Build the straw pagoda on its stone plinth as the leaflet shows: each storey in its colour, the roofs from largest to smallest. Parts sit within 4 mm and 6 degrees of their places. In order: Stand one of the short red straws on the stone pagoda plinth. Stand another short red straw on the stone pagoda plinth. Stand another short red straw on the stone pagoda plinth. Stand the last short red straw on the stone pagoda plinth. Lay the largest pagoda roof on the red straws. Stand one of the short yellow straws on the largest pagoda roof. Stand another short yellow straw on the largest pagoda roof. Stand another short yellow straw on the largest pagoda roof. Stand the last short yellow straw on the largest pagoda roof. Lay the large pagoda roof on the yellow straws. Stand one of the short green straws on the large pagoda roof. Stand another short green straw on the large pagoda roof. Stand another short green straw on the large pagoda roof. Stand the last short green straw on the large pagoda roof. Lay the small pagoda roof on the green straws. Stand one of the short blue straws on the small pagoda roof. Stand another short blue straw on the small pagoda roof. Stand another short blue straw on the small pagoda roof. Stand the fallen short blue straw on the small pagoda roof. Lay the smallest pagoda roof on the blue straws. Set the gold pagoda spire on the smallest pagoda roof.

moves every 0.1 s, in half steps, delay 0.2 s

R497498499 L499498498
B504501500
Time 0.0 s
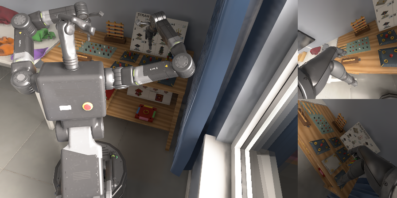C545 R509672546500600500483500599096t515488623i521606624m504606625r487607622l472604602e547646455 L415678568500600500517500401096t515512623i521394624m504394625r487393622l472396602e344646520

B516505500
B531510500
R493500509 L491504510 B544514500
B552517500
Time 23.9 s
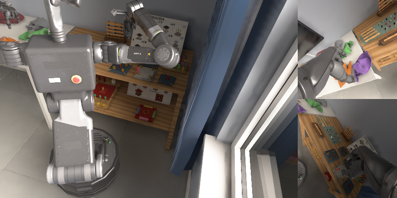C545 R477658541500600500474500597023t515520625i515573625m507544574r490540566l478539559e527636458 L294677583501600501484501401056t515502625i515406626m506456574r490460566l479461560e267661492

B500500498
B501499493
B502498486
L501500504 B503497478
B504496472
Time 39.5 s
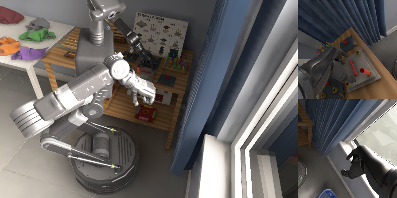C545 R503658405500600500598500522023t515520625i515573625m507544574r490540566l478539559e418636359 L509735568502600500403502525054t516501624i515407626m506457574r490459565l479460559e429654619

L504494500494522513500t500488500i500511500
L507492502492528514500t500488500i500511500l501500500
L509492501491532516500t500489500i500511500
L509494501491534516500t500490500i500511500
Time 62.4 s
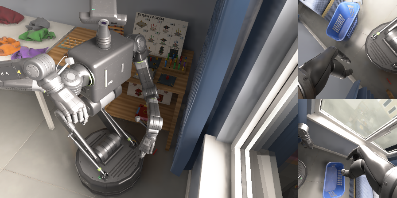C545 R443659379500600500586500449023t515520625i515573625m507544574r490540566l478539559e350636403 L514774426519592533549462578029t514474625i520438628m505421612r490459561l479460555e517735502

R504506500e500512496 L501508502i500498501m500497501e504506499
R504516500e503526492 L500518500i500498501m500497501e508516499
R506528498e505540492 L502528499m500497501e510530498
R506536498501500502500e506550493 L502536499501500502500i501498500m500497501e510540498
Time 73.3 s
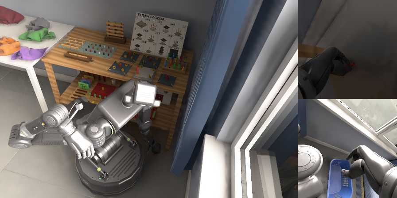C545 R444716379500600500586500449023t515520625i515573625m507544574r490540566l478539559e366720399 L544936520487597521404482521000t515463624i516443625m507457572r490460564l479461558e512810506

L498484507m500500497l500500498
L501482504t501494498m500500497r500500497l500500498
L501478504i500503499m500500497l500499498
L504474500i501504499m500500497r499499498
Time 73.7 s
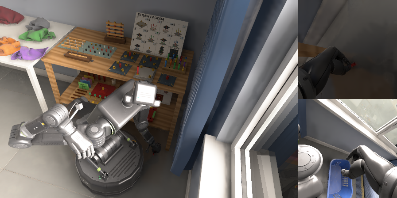C545 R444716379500600500586500449023t515520625i515573625m507544574r490540566l478539559e366720399 L543934521486597521404481520000t515459623i517448624m507457569r491460561l479461555e506810506

L508470503502500499500t500498501i500501501m500500507r499500507l500500506
L501470497i500502501
L493476494497500499500t500500501i500501500r500500506
L493484494t501494498i501507498m500500501r500499501l500500501
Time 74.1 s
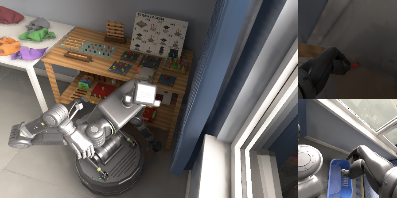C545 R444716379500600500586500449023t515520625i515573625m507544574r490540566l478539559e366720399 L545929521486596522404481520000t515459624i517447626m507457570r490460563l479461557e496808515

L499490496498500501500t501494498m500500497r500500497l501500497
L500496500i500502499r500500497l500500498
Li501503499r500500498
Ll500500499
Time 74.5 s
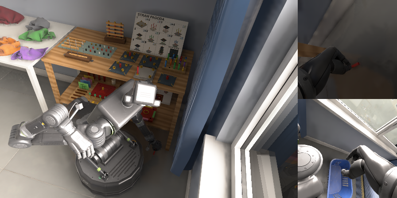C545 R444716379500600500586500449023t515520625i515573625m507544574r490540566l478539559e366720399 L544926520486597521404482520000t515460625i517449625m507457572r490460564l479461558e493805524

Lt500497499i500499500m500500501r500500501l501500500
Lm500500502l501500501
Lr500500502
Lm500500502l500500501
Ll500500501
Lr500500501
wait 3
Lt500497499
hold
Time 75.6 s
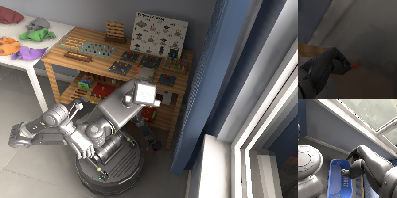C545 R444716379500600500586500449023t515520625i515573625m507544574r490540566l478539559e366720399 L544926520486597521404482520000t514461625i517450625m507457574r490460566l479461559e493805524

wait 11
Li500498501
Lt500504501i499488503
Lt500521503i498476504
Lt500538501i498458500
Lt501543497i500460497
Lt501532495i500472496
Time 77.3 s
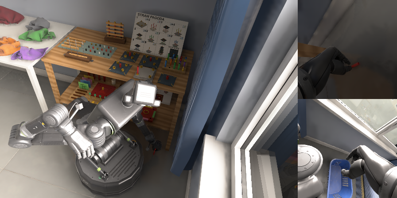C545 R444716379500600500586500449023t515520625i515573625m507544574r490540566l478539559e366720399 L544926520486597521404482520004t514467626i516439628m507457574r490460566l479461559e493805524

Lt500518496i500481495
Lt500508498
hold
Lt501495502i500499500
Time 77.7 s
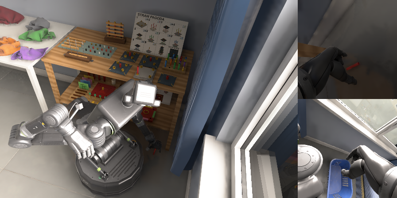C545 R444716379500600500586500449023t515520625i515573625m507544574r490540566l478539559e366720399 L544926520486597521404482520066t515510623i515402626m507457574r490460566l479461559e493805524

Lt500488501i500506500
L500500500501500502500t500489501i500511500
Lt500489500i500511497
L498500501501498504500t500491496i500511490
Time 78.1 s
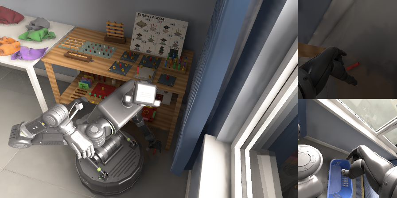C545 R444716379500600500586500449023t515520625i515573625m507544574r490540566l478539559e366720399 L544926520486597521404482520064t515507624i515401626m507457574r490460566l479461559e493805524

Lt500488489i501512483
L501500502501500504500t501488483i501510485
L498502501500500504500t501491486i501510492
L501502502500498504500t501489492i501510498
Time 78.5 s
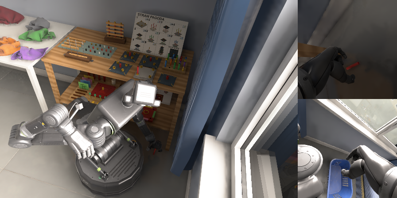C545 R444716379500600500586500449023t515520625i515573625m507544574r490540566l478539559e366720399 L543926520484596522404480519040t515492620i516419616m507457574r490460566l479461559e494805526

L498502501500498504500t500489497i501512500
L500500500501500504500t501488499i501507500
L501500502502500506500i501505500
Lt501495500i501503500
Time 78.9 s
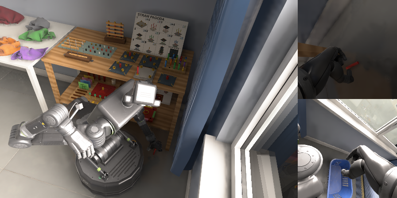C545 R444716379500600500586500449023t515520625i515573625m507544574r490540566l478539559e366720399 L543926520481596522405477519019t517479607i517432608m507457574r490460566l479461559e497805528

L500502500500498504500i500501500
L498502501502498506500t499503499i500503499m500500499r500500499
L501502502502498506500t500501500i500501500m500500501r500500501
L498502501500500506500t500501500r500500501
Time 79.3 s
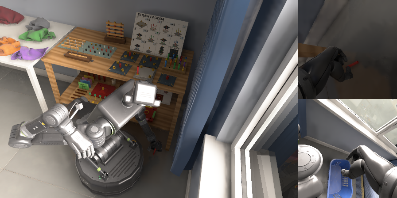C545 R444716379500600500586500449023t515520625i515573625m507544574r490540566l478539559e366720399 L543927520478595522405474518008t518470606i518437608m507457574r490460566l479461559e499805530

L499502503500500504500t500497499i500502499m500500499r500500499l500500499
L501500502501498504500t500498500i499500500m499500500r500499500l500500501
L500500500502498506500i500501500r500500499l501500500
L500500500t500500501i500498501m500500501r500500501l500500501
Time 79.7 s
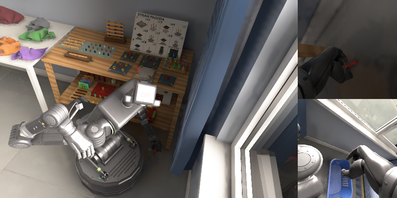C545 R444716379500600500586500449023t515520625i515573625m507544574r490540566l478539559e366720399 L543927521474594523406470517008t517471606i518438607m507457574r490460566l479461559e502805531

L500502500500500504500t500499500i500499500
L500502500500498504500t500499500
L501500502502498506500
hold
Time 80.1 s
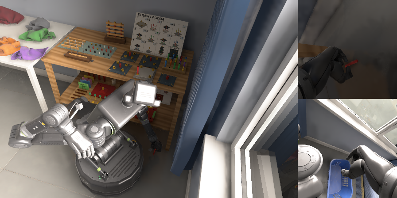C545 R444716379500600500586500449023t515520625i515573625m507544574r490540566l478539559e366720399 L542927521471593524407467516007t517469606i518438608m506457574r490460566l478461560e504805532

L498502501501500504500
L500502500500498504500
hold
L501500502501500504500
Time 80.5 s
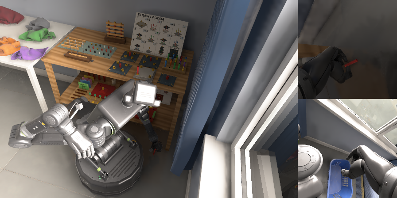C545 R444716379500600500586500449023t515520625i515573625m507544574r490540566l478539559e366720399 L542928521468592524408464515006t517468606i518438607m506457574r490460566l478461560e505805532

L498500501501500504500
L500500500
hold
L500500500
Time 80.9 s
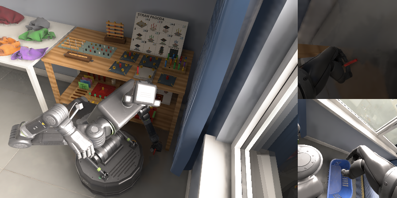C545 R444716379500600500586500449023t515520625i515573625m507544574r490540566l478539559e366720399 L542928521465591525409461514006t517468606i518438607m506457574r490460566l478461560e507805532

hold
hold
Li501502500
hold
hold
Li500502500
Li500502500
hold
Li500502500
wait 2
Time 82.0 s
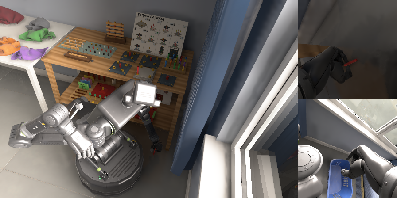C545 R444716379500600500586500449023t515520625i515573625m507544574r490540566l478539559e366720399 L542928522465591524409461514004t517468606i519441607m506457574r490460566l478461560e507805532

Li500502500
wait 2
Lt500498502i501502500
hold
Lt500498502
Lt499498502i500502500
Li500502500
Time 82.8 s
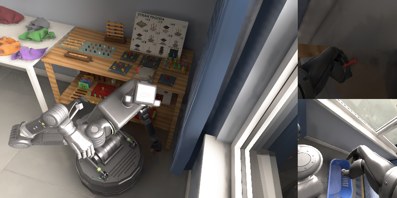C545 R444716379500600500586500449023t515520625i515573625m507544574r490540566l478539559e366720399 L542928522465591524409461514001t517467608i520445608m506457574r490460566l478461560e507805532

Lt500498502
Lt500498502i500502500
hold
Lt500498502i500502500
hold
Lt500499502i500502500
Lt499501502
L500500500t500495493i499499500
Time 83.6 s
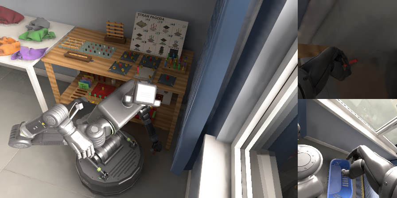C545 R444716379500600500586500449023t515520625i515573625m507544574r490540566l478539559e366720399 L542928522465591524409461514000t517463613i520450608m506457574r490460566l478461560e507805532

L500502500502496499500t501500493i499493500
L500506500503492497500t501506494i498487500
L502508499502490493500t500513499i498484500
L501510502502488493500t499514500i498485500
L500510500503490492500t500510501
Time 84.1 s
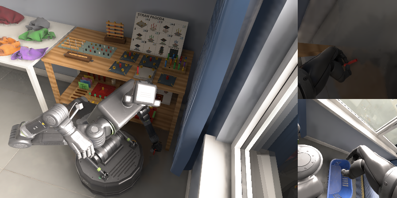C545 R444716379500600500586500449023t515520625i515573625m507544574r490540566l478539559e366720399 L542929522466591524408463510002t517465607i518441608m506457574r490460566l478461560e507805531

L500508500502492495500t500506500
L500504500501494497500t500502499
hold
hold
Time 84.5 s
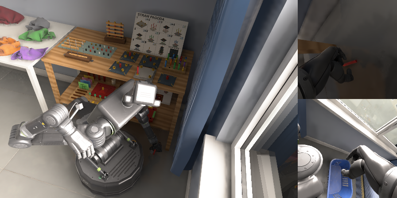C545 R444716379500600500586500449023t515520625i515573625m507544574r490540566l478539559e366720399 L542931522468592523406467503020t517478607i517428608m506457574r490460566l478461560e505807525

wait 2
Lt497495502
Lt497481501
Lt497482502
Lt500481500
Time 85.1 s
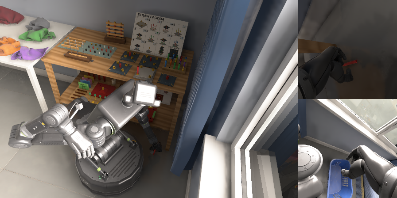C545 R444716379500600500586500449023t515520625i515573625m507544574r490540566l478539559e366720399 L542931522468592523406467502018t515475607i517428608m506457574r490460566l478461560e505807524

Lt501484499
Lt501488500
Lt500494502
Lt500499504
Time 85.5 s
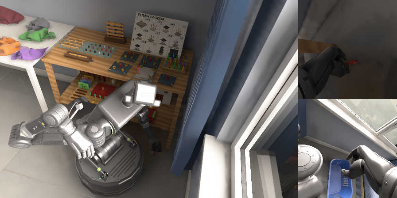C545 R444716379500600500586500449023t515520625i515573625m507544574r490540566l478539559e366720399 L542931522468592523406467502000t514451608i517428608m506457574r490460566l478461560e505807524

Lt499501505
Lt499502505
Lt499502505
Lt499503504
Lt499503504
L500500500t499503503
L498502501t499502503
L498504501t499502502
L500504500t499502502
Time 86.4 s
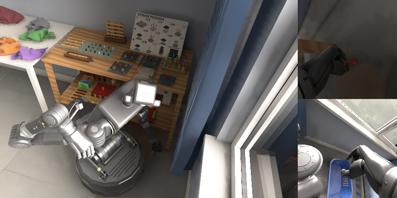C545 R444716379500600500586500449023t515520625i515573625m507544574r490540566l478539559e366720399 L542931522468592523406467502000t512453619i517428608m506457574r490460566l478461560e505807524

L501506497t499502501
L499506498t499502501
L498506501
L496506501t500501501
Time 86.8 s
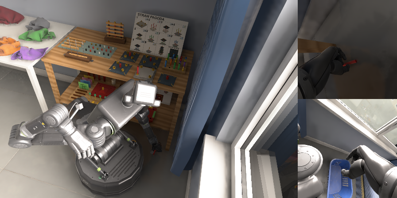C545 R444716379500600500586500449023t515520625i515573625m507544574r490540566l478539559e366720399 L542932522468592523406467502000t511456622i517428608m506457574r490460566l478461560e506808523

L498508501t500501501
L500508500t500501501
L500506500
L498504501t500501500
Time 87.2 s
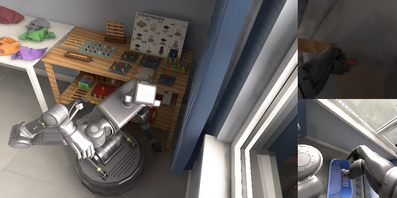C545 R444716379500600500586500449023t515520625i515573625m507544574r490540566l478539559e366720399 L542934522468592523406467502000t510457623i517428608m506457574r490460566l478461560e508808521

hold
hold
hold
L502500499502498499500
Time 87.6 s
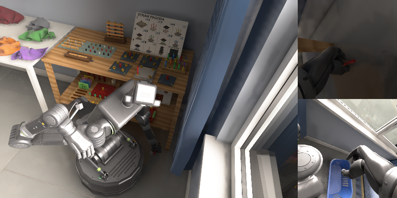C545 R444716379500600500586500449023t515520625i515573625m507544574r490540566l478539559e366720399 L541935522468592523406467502001t510459623i517428608m506457574r490460566l478461560e509809519

L502502499504494499500
L501502497503488497500t501500500
L500504500505486496500
L500504500505488496500
L502502499505488496500
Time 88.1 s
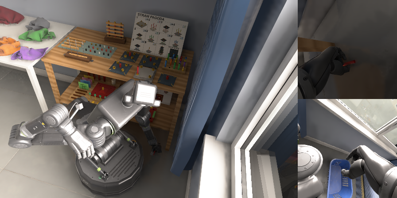C545 R444716379500600500586500449023t515520625i515573625m507544574r490540566l478539559e366720399 L542935522468592523405468497001t510459623i517428608m506457574r490460566l478461560e509809517

L500502500504488499500
L501502497503490497500
hold
L497500499500498500500
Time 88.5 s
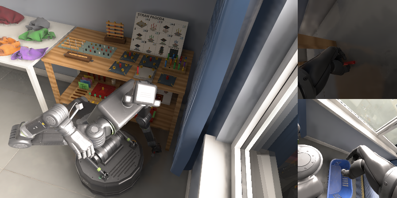C545 R444716379500600500586500449023t515520625i515573625m507544574r490540566l478539559e366720399 L542936522468592523405470488001t511459623i517428608m506457574r490460566l478461560e511810513

L500498500
hold
hold
hold
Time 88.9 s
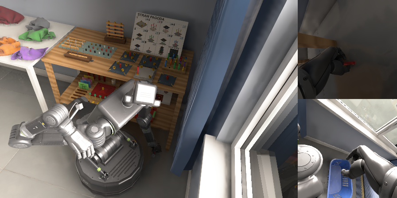C545 R444716379500600500586500449023t515520625i515573625m507544574r490540566l478539559e366720399 L542936521468592523405471485001t511459623i517428608m506457574r490460566l478461560e512810513

hold
hold
L498500501
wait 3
Li501501501
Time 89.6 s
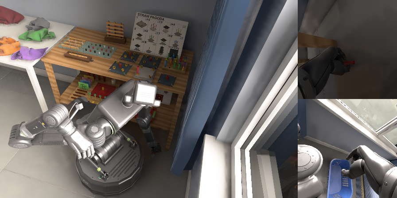C545 R444716379500600500586500449023t515520625i515573625m507544574r490540566l478539559e366720399 L542936522468592523405471485001t511459623i517428608m506457574r490460566l478461560e512810513

hold
hold
Li501501501
Li501501501
Li501501501
Li501501501
Lt499499500i501502501
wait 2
Li501502501
hold
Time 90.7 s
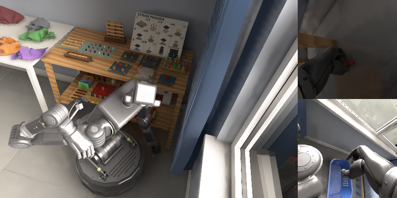C545 R444716379500600500586500449023t515520625i515573625m507544574r490540566l478539559e366720399 L542936522468592523405471485000t510458623i520432610m506457574r490460566l478461560e512810513

L500500500501500502500
L502504499502500506500t500501500i501502500
L502506499504500509500
L502504499503500507500
Li500501500
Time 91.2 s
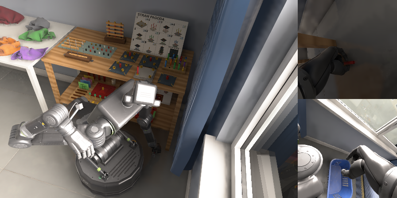C545 R444716379500600500586500449023t515520625i515573625m507544574r490540566l478539559e366720399 L542937522466591524406469485000t510458623i521434611m506457574r490460566l478461560e513810512

hold
Li500501501
Li501502500
Li501502500
Li501502500
hold
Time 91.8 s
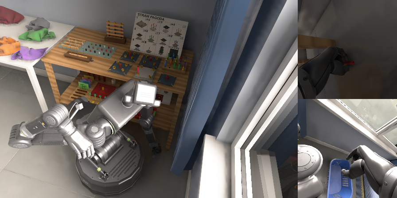C545 R444716379500600500586500449023t515520625i515573625m507544574r490540566l478539559e366720399 L542937522464590525407467485000t510458623i521436612m506457574r490460566l478461560e516810510

Lt500501500i500502500
Li500502500
hold
Li500502500
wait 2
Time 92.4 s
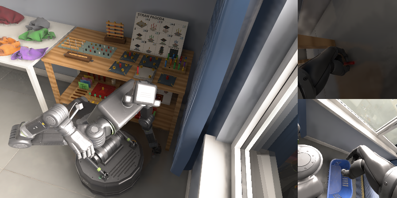C545 R444716379500600500586500449023t515520625i515573625m507544574r490540566l478539559e366720399 L542937522464590525407467485000t510459623i522440612m506457574r490460566l478461560e516810510

L499500498497488499500t500499500
L499502496492476497500i500501500
L499504496490472497500
L499504498492474497500
L499502498495484498500i500501500
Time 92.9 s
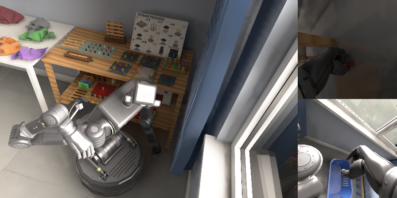C545 R444716379500600500586500449023t515520625i515573625m507544574r490540566l478539559e366720399 L541937521463591520408467478000t510459623i522441612m506457574r490460566l478461560e517810510

hold
Lt501499500
L499500498
hold
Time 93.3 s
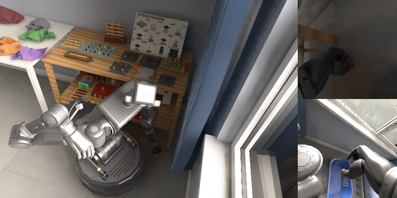C545 R444716379500600500586500449023t515520625i515573625m507544574r490540566l478539559e366720399 L541938520463592512411468468000t509460623i522442611m506457574r490460566l478461560e518810509

hold
Li499501500
hold
hold
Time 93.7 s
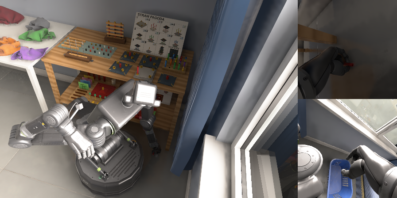C545 R444716379500600500586500449023t515520625i515573625m507544574r490540566l478539559e366720399 L541938520462592512411468469000t508460623i522442611m506457574r490460566l478461560e519810509

Li500501500
hold
hold
L500496500
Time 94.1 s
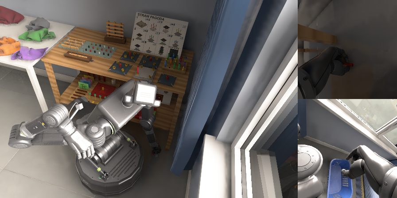C545 R444716379500600500586500449023t515520625i515573625m507544574r490540566l478539559e366720399 L541938520463592512411468469000t508460623i521443611m506457574r490460566l478461560e519810509

L500492500i500501500
L498488501
L500484500i500501500
L501480502i500501500
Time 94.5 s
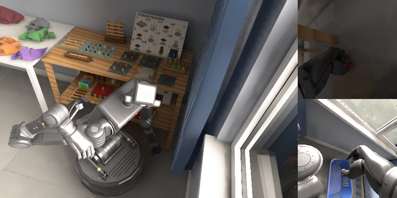C545 R444716379500600500586500449023t515520625i515573625m507544574r490540566l478539559e366720399 L541937520462592512411468468000t509459623i522444611m506457574r490460566l478461560e516810510

L501478502i500501500
L498476501i500501500
L499478498i500501500
L500486500i500501500
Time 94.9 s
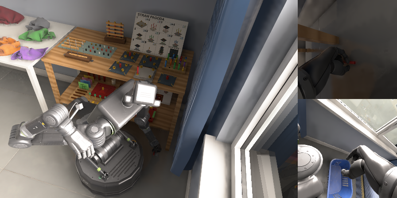C545 R444716379500600500586500449023t515520625i515573625m507544574r490540566l478539559e366720399 L541934520462592512411468468000t510459623i522445611m506457574r490460566l478461560e507810514

L500494500i500501500
Li500501500
Li500501500
hold
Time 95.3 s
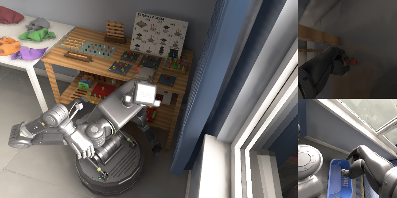C545 R444716379500600500586500449023t515520625i515573625m507544574r490540566l478539559e366720399 L541931520463592512411468469000t510459623i522446611m506457574r490460566l478461560e502809516

Li500498501
hold
Li500498501
Li500498501
Li500498501
Li500498501
Li500498501
Li500498501
Li500498501
Li500498501
Li500498501
Li500498501
Li499487504
L500498500499494498500i499487504
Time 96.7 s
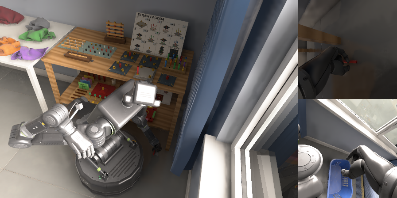C545 R444716379500600500586500449023t515520625i515573625m507544574r490540566l478539559e366720399 L541931520463592512411468469000t510459623i522440615m506457574r490460566l478461560e502809516

L500498500500486496500i500487503
L499498498500482494500i500486502
L501498497498480494500i501486501
L499496496498476494500i501486501
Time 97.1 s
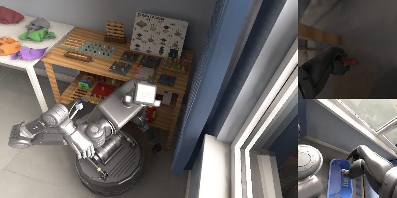C545 R444716379500600500586500449023t515520625i515573625m507544574r490540566l478539559e366720399 L541930520463592510412469465002t510459623i521427619m506457574r490460566l478461560e502809516

L499496498499474492500i501486499
L499496498499474492500i500488499
L499498496499472492500i500490499
L500498496496470491500i500494500e496500495
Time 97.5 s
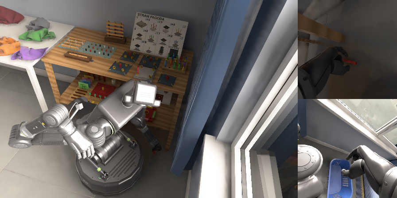C545 R444716379500600500586500449023t515520625i515573625m507544574r490540566l478539559e366720399 L541930519467594504417473451011t510459623i522409620m506457574r490460566l478461560e500809513

L500498496498468490500i500496500
L499496498498468490500i500496500e497500499
L500496494496468491500i500496500
L499498496498468490500e501500504
